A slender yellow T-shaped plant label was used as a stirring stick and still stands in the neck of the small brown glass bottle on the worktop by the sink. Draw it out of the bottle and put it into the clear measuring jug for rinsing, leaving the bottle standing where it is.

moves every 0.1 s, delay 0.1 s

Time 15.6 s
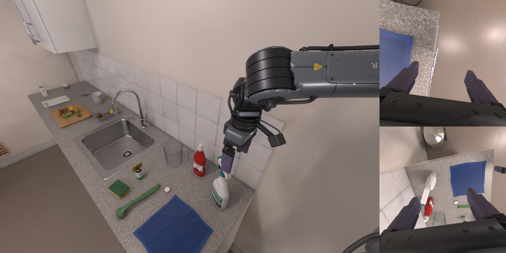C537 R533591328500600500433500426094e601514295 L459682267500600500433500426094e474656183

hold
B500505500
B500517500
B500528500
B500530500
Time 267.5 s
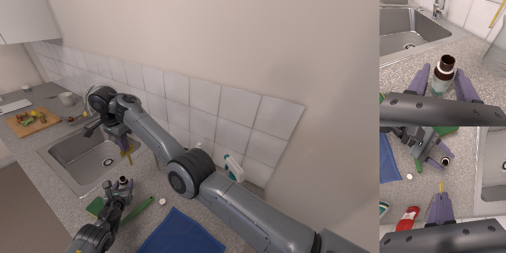C537 R440616369506600502416504553001e503583314 L427664362486537592599500515058e432600232

R540493533502498494500e520480519 L502497493
R540498533502498494500 L502493486
R538501531502497494500 L503487477
R535502528502497495500 L504481470
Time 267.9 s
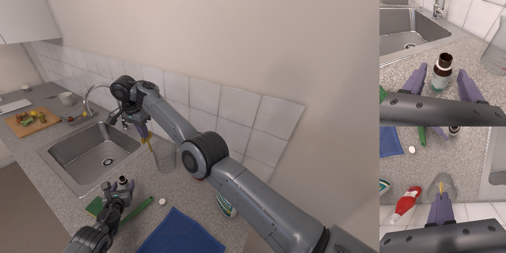C537 R460612385516599506414511550001e513575323 L428661357486537592599500515062e425595227

R527502521501499496500 L504476470
R518501514501499497500 L504474474
R508500507 L503478480
L502485486
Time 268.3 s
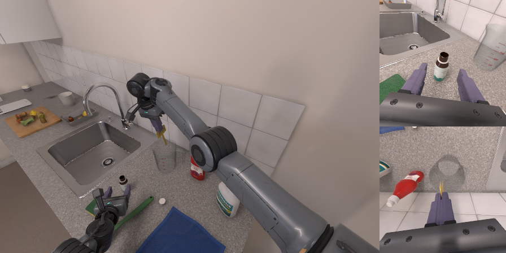C538 R470612393521598508413514548001e517575326 L430652346486537592599500516062e416587220

L502493493
hold
hold
hold
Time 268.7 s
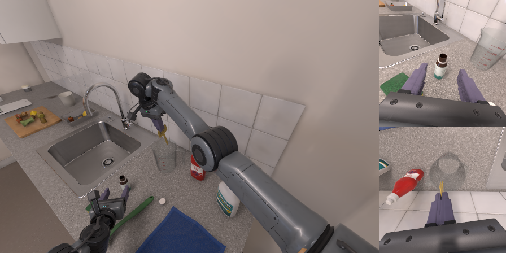C538 R471613393521597508413515548001e517575326 L431647342486537592599500515062e414583217

hold
hold
R499500499
hold
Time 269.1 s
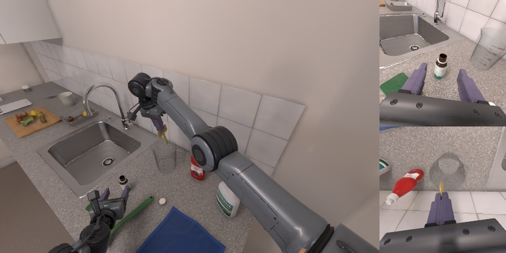C538 R471613393521597508413515548001e517575326 L431648342486538592599500515062e414583217

hold
hold
R499508501
R498518501
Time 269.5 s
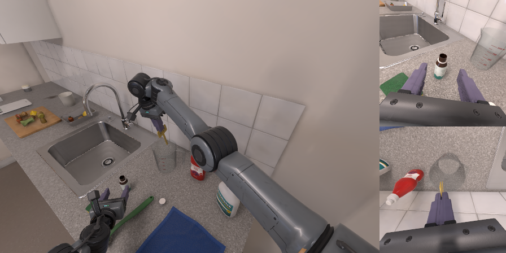C537 R470613393521597508413515548001e517575326 L431648342486538592599500515062e414583217

R497532502
R496542502e500517500
R497549501e501519500
R499550501
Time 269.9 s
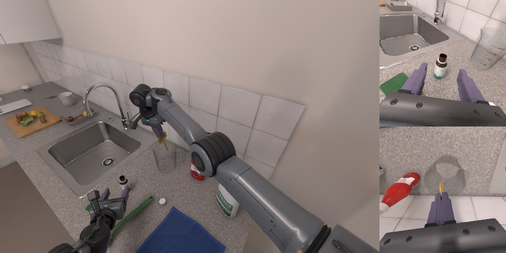C537 R469626394521597508413515548001e516581326 L431648342486538592599500515062e414583217

R500548500
R500541500
R499529500
R500518501501501500516
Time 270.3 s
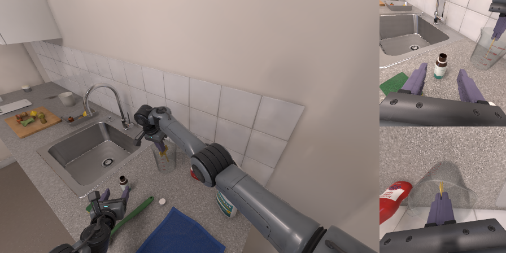C538 R469647394521597508413515548001e517591325 L431648342486538592599500515062e414584217

R500509501
R500503500500500500500
hold
hold
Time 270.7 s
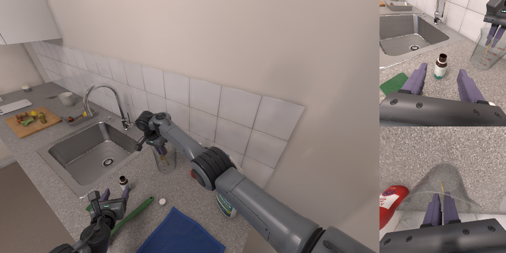C537 R469652394521597509414515548017e517593325 L431648342486538592599500515062e414584217

hold
R500498500
R500491500
R500482500
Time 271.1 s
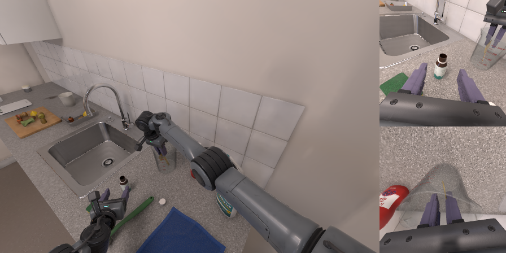C537 R469651394521597509414515548017e517593325 L431648342486538592599500515062e414584217

R500468500
R500456501
R500450501e499474502
R500452499e498471501
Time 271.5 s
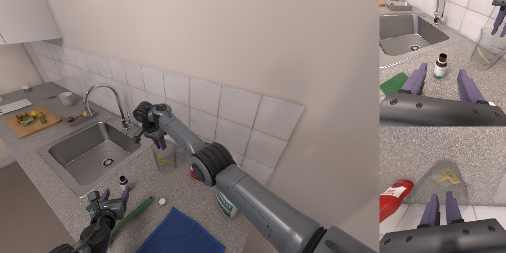C538 R469635394521597509414514549017e517585326 L431648342486537592599500515062e414584217

R500463499
R500475499
R500487500 L500499500
hold
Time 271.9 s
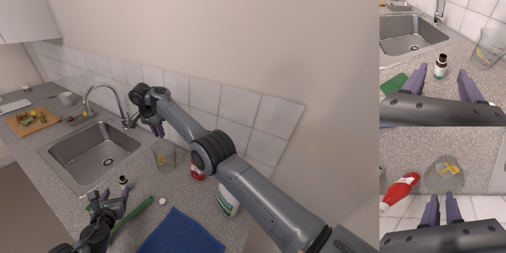C537 R469620394521597509414514548017e516577326 L431647342486537592599500515062e414583217

hold
hold
hold
hold
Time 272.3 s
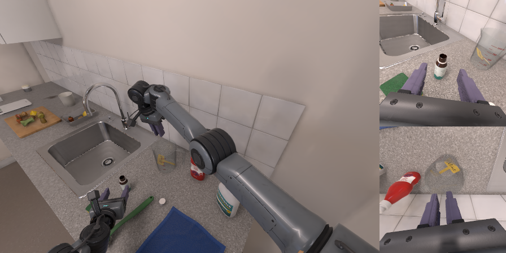C538 R469620394521597509414515548017e516577326 L431647342486538592599500515062e414583217

hold
hold
hold
hold
